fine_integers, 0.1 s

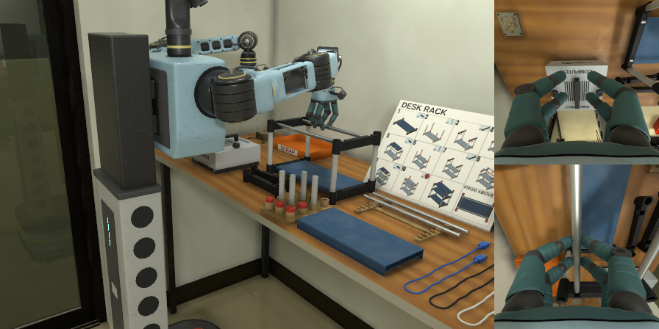R 571 22 959, 0 2 -100, -100 -3 0, 8, tips 19 -12 130, 19 12 130, -19 12 130, -19 -12 131. L 461 304 999, 1 0 -100, 1 -100 0, 29, tips 19 22 131, 19 -23 131, -19 -22 131, -19 23 131. Base. Camera -438 -1070 1297, 52 80 -31, 84 -54 1
57080,2220,95881,-22455,21781,260,751,1859,-1151,12967,1857,1220,13008,-1857,1232,13032,-1857,-1151,13054,46056,30439,99898,31380,108,85,2878,1858,2247,13113,1857,-2251,13101,-1857,-2239,13085,-1857,2255,13094,0,0,0

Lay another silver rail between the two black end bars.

57106,2182,95891,-22449,21776,266,1499,1859,-1650,12967,1857,1720,13007,-1857,1733,13032,-1857,-1651,13054,46056,30425,99896,31385,108,87,2970,1858,2265,13109,1857,-2292,13096,-1857,-2280,13080,-1857,2296,13089,-7,-1,2
